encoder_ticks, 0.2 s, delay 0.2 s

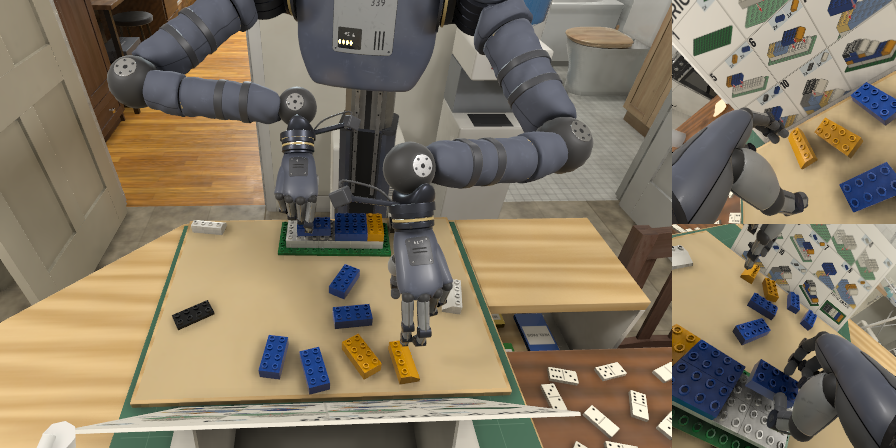R joints 64 35 -97 130 -162 83 -91, 415 -44 74, 7 5 -100, 97 21 8, 13, tips 17 26 107, 18 65 108, 6 44 63, -10 42 57, -22 40 52. L joints 55 30 -64 96 25 -89 75, 601 150 86, -1 0 -100, -94 -35 1, 72, tips 15 -3 124, 24 -90 125, 7 -90 125, -10 -40 66, -21 -39 60. Torso joints 788. Base. Camera 1032 123 618, -75 -14 -65, -20 98 2
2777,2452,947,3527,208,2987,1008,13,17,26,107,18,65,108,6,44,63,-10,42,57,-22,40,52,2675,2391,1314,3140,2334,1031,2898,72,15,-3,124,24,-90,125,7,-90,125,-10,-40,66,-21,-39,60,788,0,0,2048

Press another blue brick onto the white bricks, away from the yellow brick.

2761,2424,941,3519,197,3032,1038,0,18,36,102,20,54,103,6,45,63,-10,42,56,-22,42,50,2685,2363,1304,3016,2328,1114,2879,72,15,-3,124,24,-91,125,7,-91,125,-10,-40,66,-21,-39,59,787,0,0,2048
